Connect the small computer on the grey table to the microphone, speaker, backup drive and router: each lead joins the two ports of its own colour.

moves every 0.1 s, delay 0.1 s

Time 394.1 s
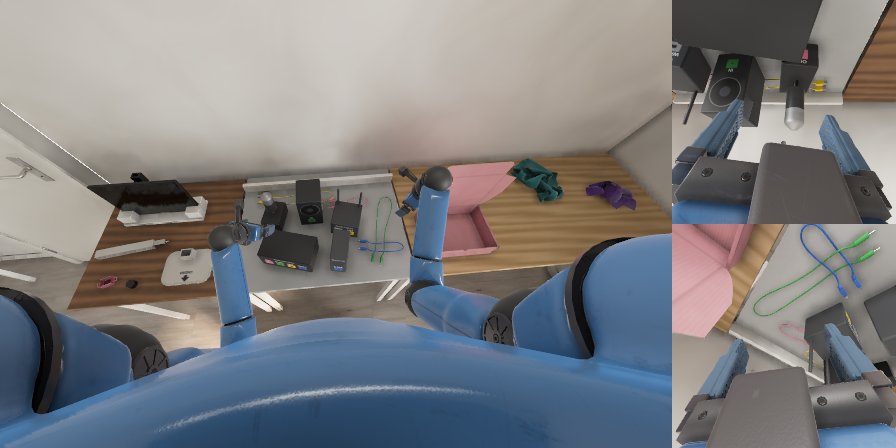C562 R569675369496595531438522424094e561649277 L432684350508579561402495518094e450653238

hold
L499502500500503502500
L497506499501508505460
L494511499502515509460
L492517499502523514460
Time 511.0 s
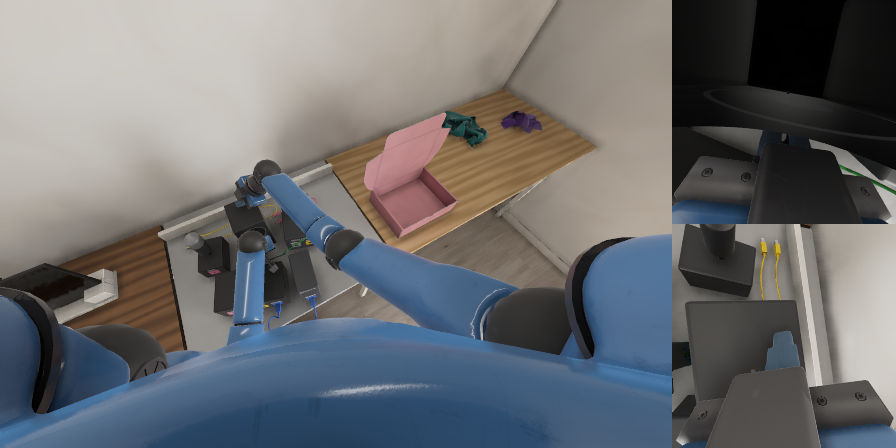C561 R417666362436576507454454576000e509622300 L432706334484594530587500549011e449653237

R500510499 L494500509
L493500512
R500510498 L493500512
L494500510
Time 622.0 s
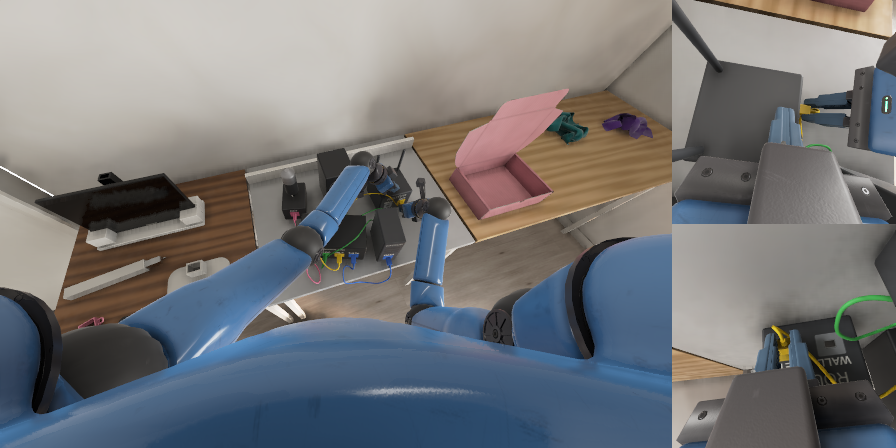C561 R570687374487581557404504473016e560653264 L560669383562575521530501405000e484621302

R497502509511500503500
R497502508509500502500
R497501508504500501500
R497500507500500500500
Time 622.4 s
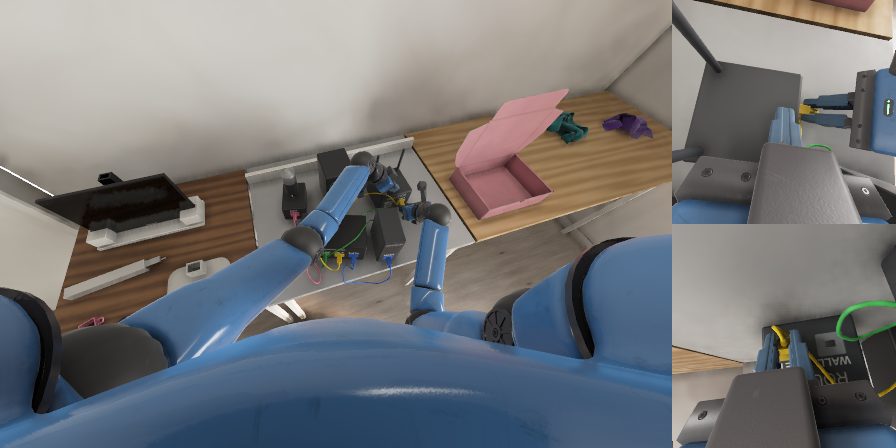C561 R570688375485575564404504473016e559653260 L560669383562575521530502405000e484621302

R497499507497500500500
R498499504498499500500
R499500501 L500512497
R499500500 L499512498
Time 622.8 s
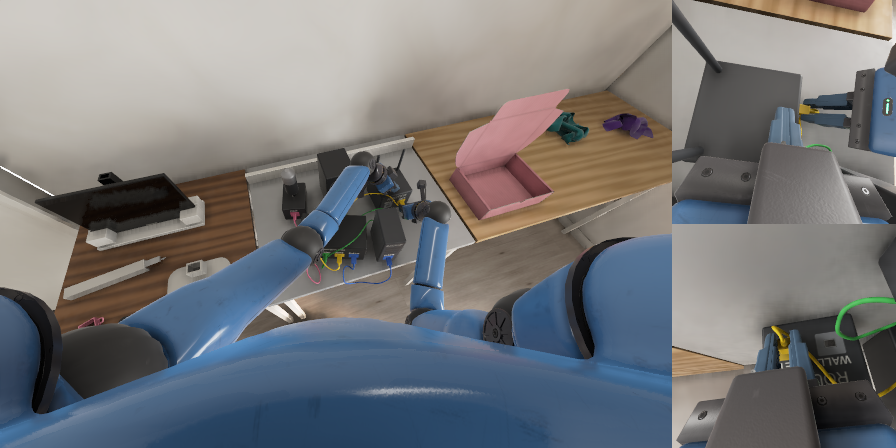C561 R570687374486578562404504474016e560653261 L560669383563575521530501405000e484621301

L499512499
hold
hold
R499500499
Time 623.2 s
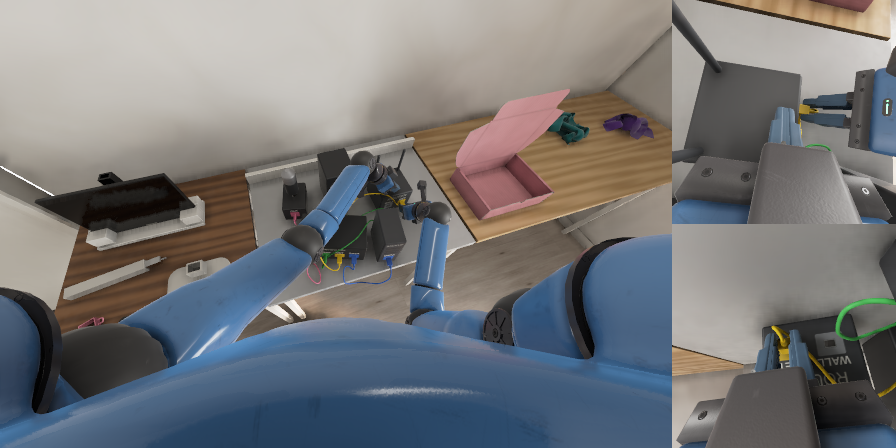C561 R570687374486577562404504473016e560653261 L560669382563575520530500404000e484620302

R499500499500499500512
hold
hold
hold
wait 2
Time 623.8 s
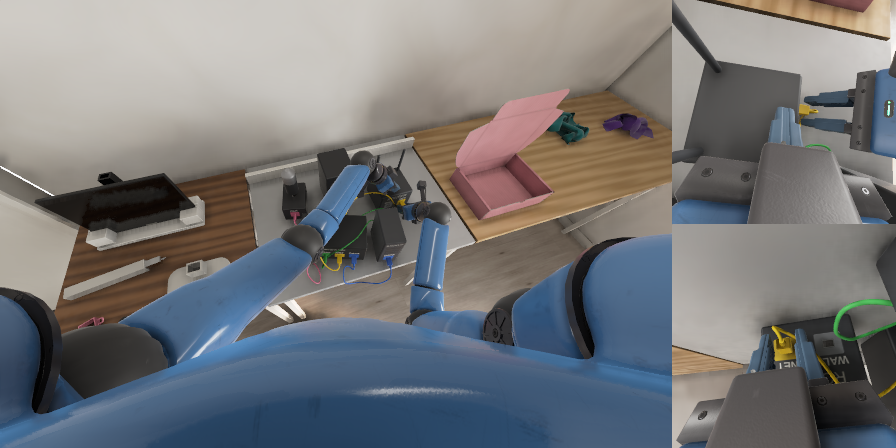C561 R570687374486577562404504473028e560653261 L560669383563575520530500404000e484620302

R501501501 L499511499
R501498499 L499510499
R502494496 L499507499
R503490493 L498502498
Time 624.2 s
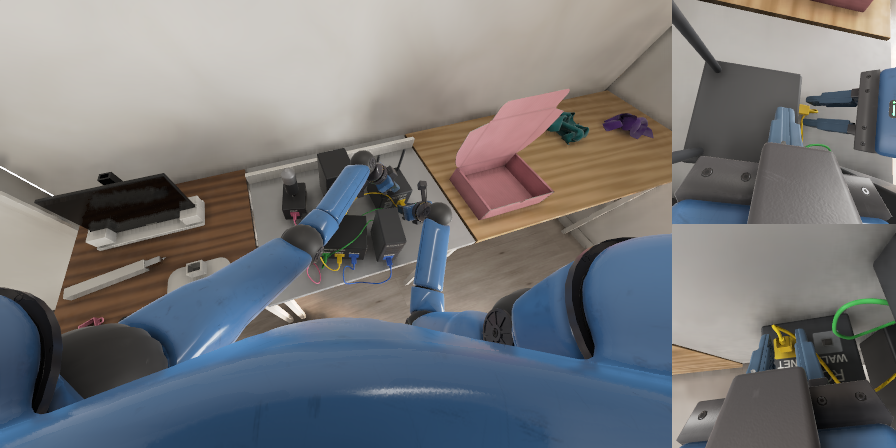C561 R570686372486577562404504473028e560653260 L560669382563575520530500404000e484620302

R503488492 L496495497
R502489493 L490487495500500501500
R503490494500500501532 L484479493501500502540
R508487493 L474480485503499504540
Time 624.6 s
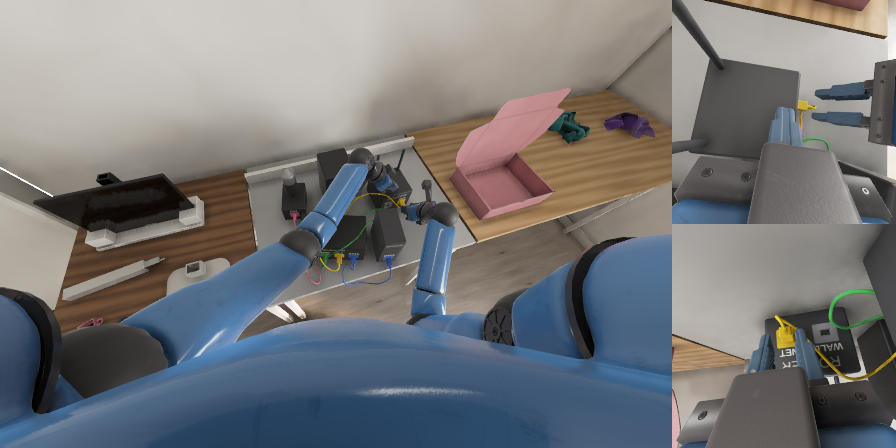C562 R571681369485577562404504473028e559653257 L556665380561577519530500404000e483622299

R513483492501500500500 L465482478504498506540
R517482490 L458484473505497507540
R519482489501500500500 L455484472506497507540
R520482489 L454486471506497508540
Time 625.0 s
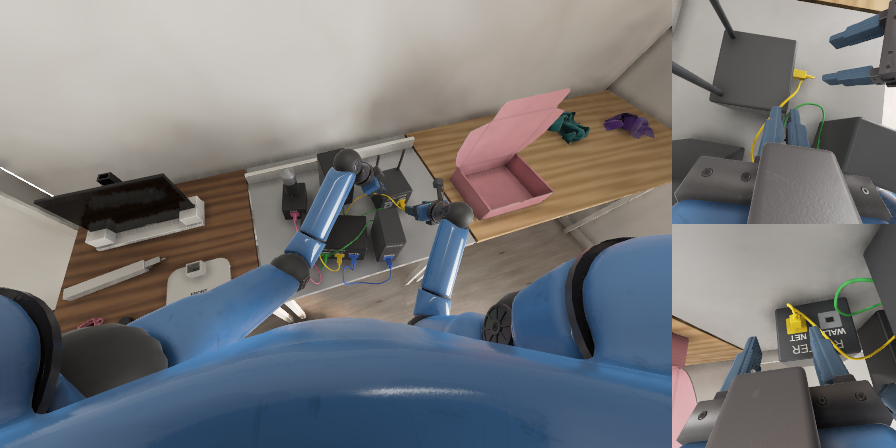C562 R578674365485576563404504473060e560653257 L541657370554580527533510406016e476634289

R520484489 L454486470506497508537
R521487489 L455487469506497508500
R520488489 L455487469506497508500
R520490489499500500500 L455488470505497508500
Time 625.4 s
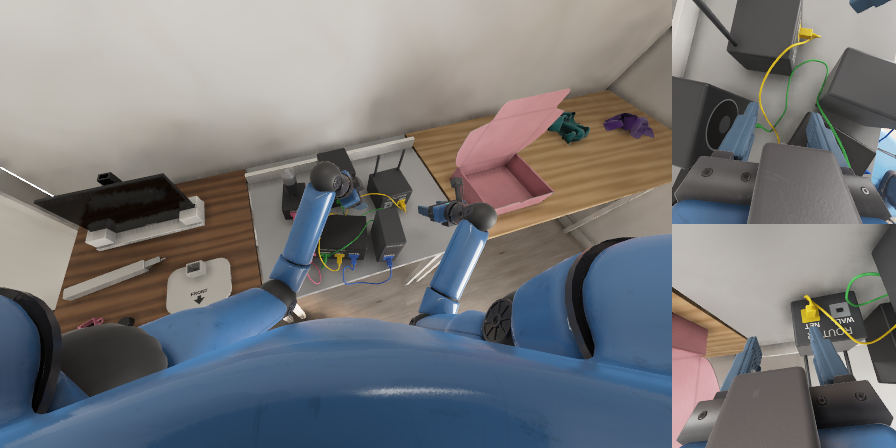C562 R587667360485576563404504473060e561653257 L521651357542583537535523409061e467644276

R518492489 L457489471505498508500
R514495492499500500500 L468492478504499507500
R509497495 L480495486502499504500
R505500498 L490498493501499502500
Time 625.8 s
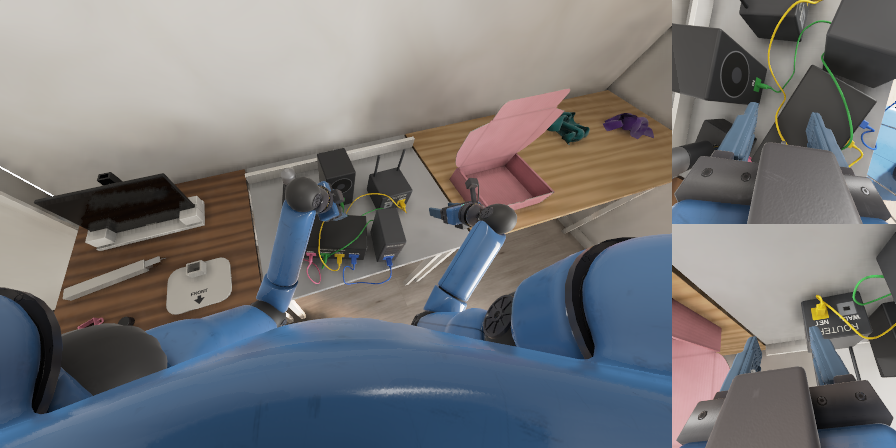C561 R594664356485577562404503473060e563653259 L505646346533583544535533412061e461649265

hold
R500500500
hold
hold
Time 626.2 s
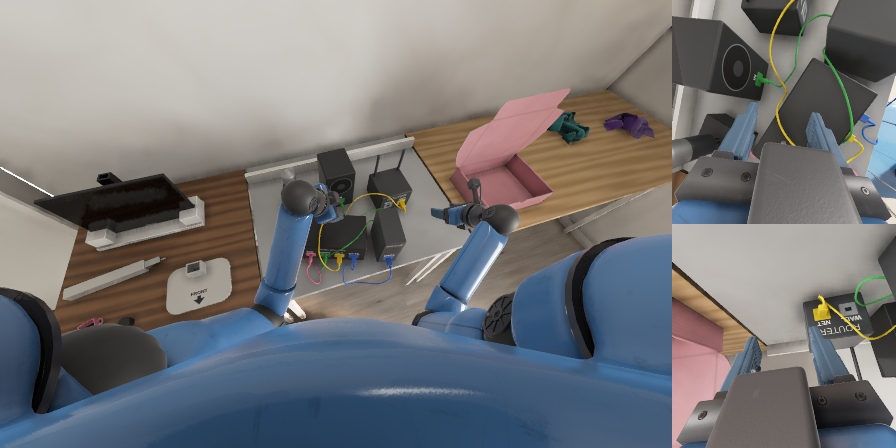C562 R594664356485577562404503473060e563653259 L503646345532583545535534413061e460650263

hold
hold
hold
hold
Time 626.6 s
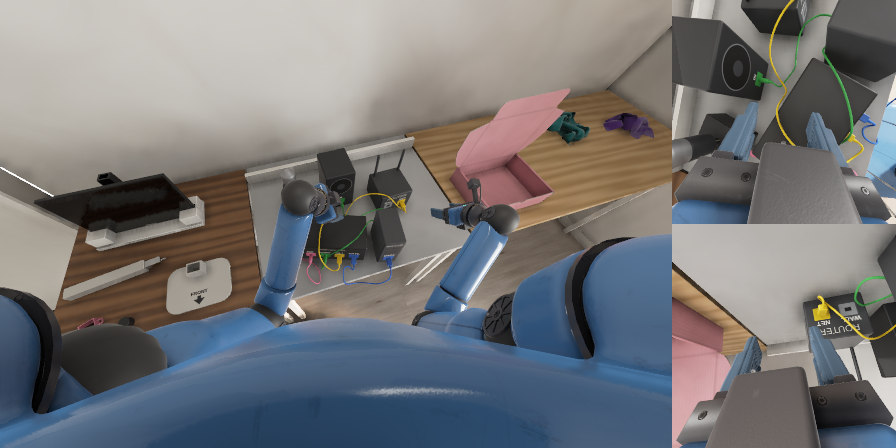C562 R594664356485577562404503473060e563653259 L503646345532584545535534413061e460650263

hold
hold
hold
hold
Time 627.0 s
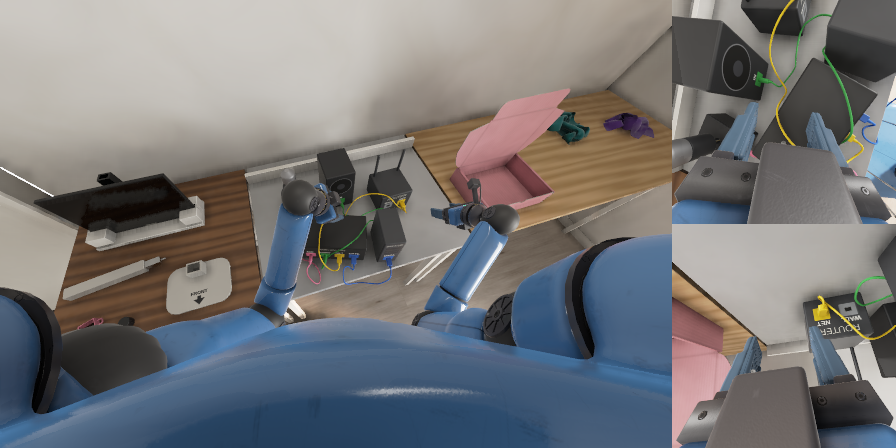C562 R594664356485577562404503473060e563653259 L503646345532584545535534413061e460650263

done
